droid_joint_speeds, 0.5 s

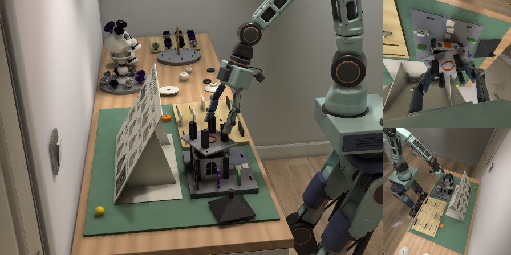R joints 21 3 30 131 14 24 -31, 456 98 179, 36 18 -91, -46 89 0, 85. Torso joints 382. Base. Camera 637 1653 918, -6 -90 -43, -100 8 -4

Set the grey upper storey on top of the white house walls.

[-0.37, -0.01, -0.07, 0.02, -0.95, -0.03, 1.76, 0.46, 0.000, 0.000, 0.000, 0.000]
